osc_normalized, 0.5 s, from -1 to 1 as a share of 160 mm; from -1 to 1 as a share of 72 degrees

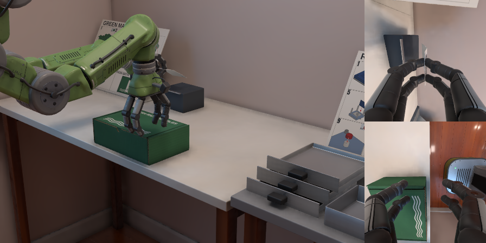R 453 -201 902, 5 0 -100, -100 0 -5, 66, tips 18 -41 147, 18 41 147, -18 41 147, -18 -41 147. L 795 118 947, 94 -2 -34, 34 -1 94, 0, tips 19 4 145, 18 -5 145, -18 -4 146, -18 6 145. Base. Camera -427 -1208 1373, 67 67 -33, 70 -71 -1

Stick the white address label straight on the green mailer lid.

[0.105, -0.047, 0.015, 0.002, 0.007, 0.000, 0.08, 0.000, 0.041, -0.001, 0.000, -0.036, 0.000, 0.000, -0.036, 0.000, 0.000, 0.039, 0.000, -0.130, -0.073, 0.006, 0.000, 0.000, 0.000, 1.00, 0.000, 0.000, 0.000, 0.000, 0.000, 0.000, 0.000, 0.000, 0.000, 0.000, 0.000, 0.000, 0.000, 0.000, 0.000]
